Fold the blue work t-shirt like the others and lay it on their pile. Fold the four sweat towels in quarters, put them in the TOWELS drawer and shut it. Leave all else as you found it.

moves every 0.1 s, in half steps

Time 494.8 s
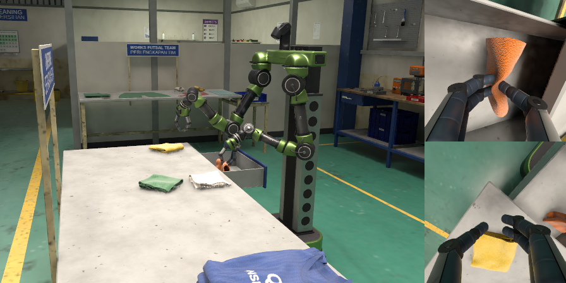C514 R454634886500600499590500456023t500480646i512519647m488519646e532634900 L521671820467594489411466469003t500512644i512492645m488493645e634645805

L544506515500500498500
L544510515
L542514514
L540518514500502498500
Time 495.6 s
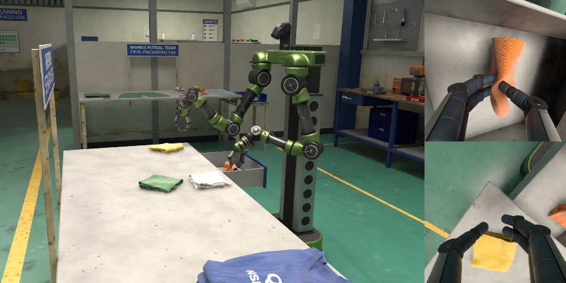C514 R454634886500600499590500456023t500480646i512519647m488519646e532634900 L534677824470595490410469469003t500512644i512492645m488493645e643642796

L526526510501500494500
L521522507
L514514503
hold
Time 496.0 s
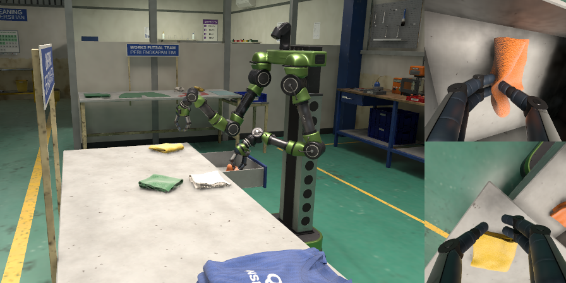C514 R454634886500600499590500456023t500480646i512519647m488519646e532634900 L538680825472596491409471469003t500512644i512492645m488493645e644641794

hold
hold
L507504504500500498500
L515512506
L523520508501500496500
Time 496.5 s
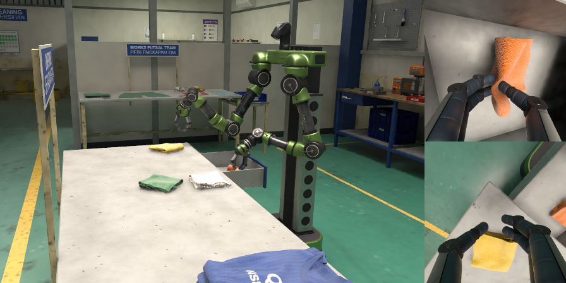C514 R454634886500600499590500456023t500480646i512519647m488519646e532634900 L539682826473596491409472469003t500512644i512492645m488493645e644641794

L525526508501500494500
L525530508504500493500
L524532510504500493500
L523532508504500491500
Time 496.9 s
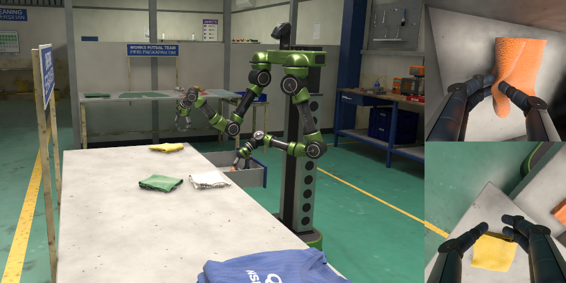C514 R454634886500600499590500456023t500480646i512519647m488519646e532634900 L543687827477597493408476468003t500512644i512492645m488493645e645640791

L519532507502500490500
L517536506503500488500
L515536506505500489500
L513534505504500491500
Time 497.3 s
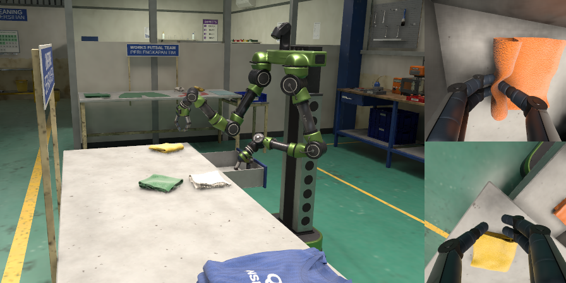C514 R454634886500600499590500456023t500480646i512519647m488519646e532634900 L546693828484599495407483468003t500512644i512491645m488493645e645640791

L509528504504500493500
L507520504501502494500
hold
R500500500 L504512501
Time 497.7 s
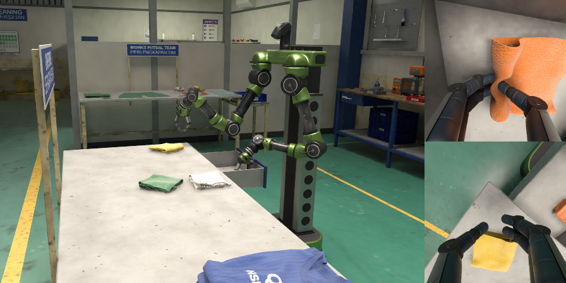C514 R454634886500600499590500456023t500480646i512519647m488519646e532634900 L547695829486599495406485468003t500512644i512491646m488493645e645640792

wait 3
L502508500500500498500t500479490i500516493m500515493
L500504500t500490496i500507497m500505497
L498502500t500503501i500495500m500494501
L496498499t500508502i500492501m500490501
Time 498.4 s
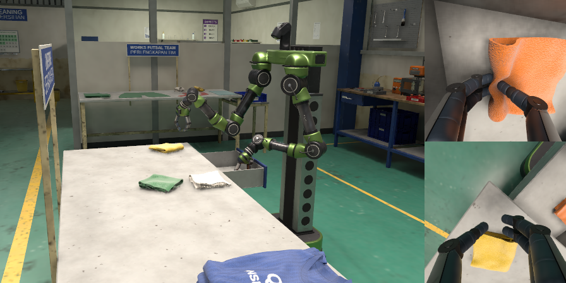C514 R453634886500600499590500456023t500480646i512519647m488519646e532634900 L546695829486599496406485468008t500512644i512487647m488488646e645640792

L496496499t500509502i500492500m500491501
L497494497t500509502i500494500m500493500
Lt500507502m500497500
Li500500499m500500499
